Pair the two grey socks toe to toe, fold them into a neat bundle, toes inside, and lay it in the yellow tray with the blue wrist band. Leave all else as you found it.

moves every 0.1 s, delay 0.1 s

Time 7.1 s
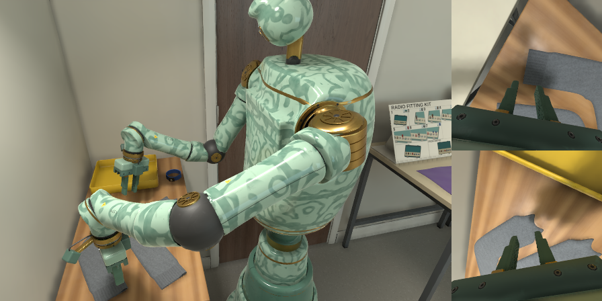C528 R409660457485598484558522579030e484632486 L426663374500600500443500582031e484583338

R508506489513480490500
R505503493509487494500
R503501497505493497500
R501500499
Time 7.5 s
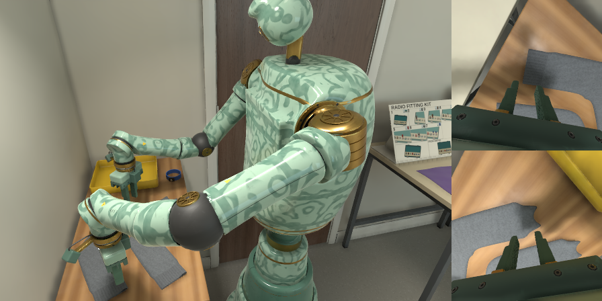C528 R412663452500600500536500593030e474625487 L426663374500600500443500582031e484583338

hold
hold
R497504500 L496505500
R494510500 L491511500500499500500
R489518499 L486519500500498500500
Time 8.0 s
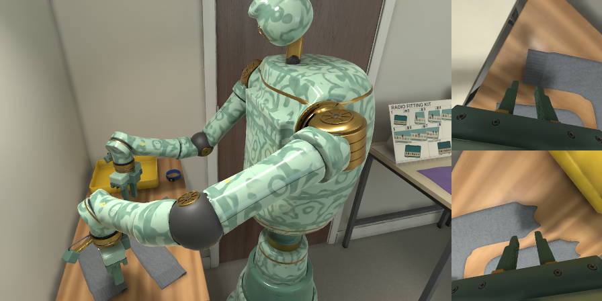C528 R412664452500600500535500594030e474624486 L426664374500600500443500582031e484584339

R487524498 L483525500
R491525498500499500500e502498481 L487526500500499501500
R496521499 L493521500
R499515500 L498515500
